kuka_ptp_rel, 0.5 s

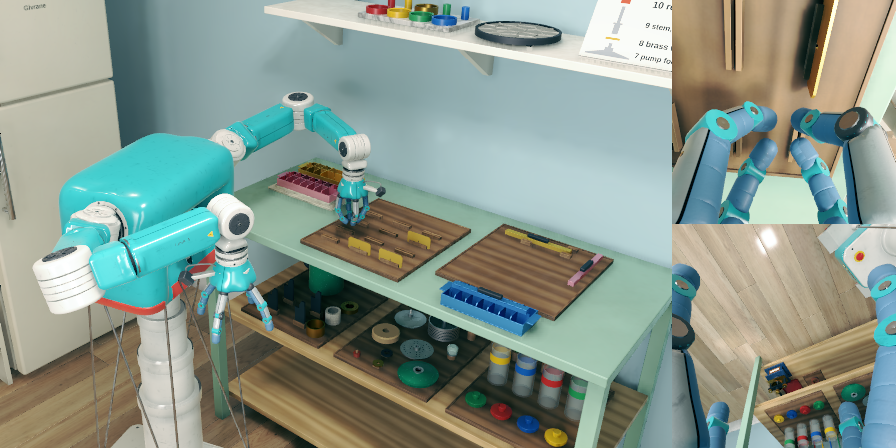R joints 86 82 -61 117 109 -98 -34, 391 -315 206, 0 0 -100, 0 100 0, 126, tips 0 -73 123, 72 0 123, 0 72 123, -72 0 123. L joints 52 93 -48 120 -84 86 -14, 371 409 87, -1 0 -100, 57 -82 0, 18, tips 0 16 123, 16 0 123, 0 -16 123, -16 0 123. Torso joints 398. Base. Camera 989 -1382 1006, -31 84 -44, 93 36 2

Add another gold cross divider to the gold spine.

R: PTP_REL {A1 -0.03, A2 0.03, A3 -0.01, A4 -0.02, A5 -0.01, A6 0.02, A7 -0.06}
L: PTP_REL {A1 1.07, A2 -7.53, A3 -1.68, A4 -1.69, A5 -4.54, A6 1.08, A7 -1.89}
L: GRIP(18.9)
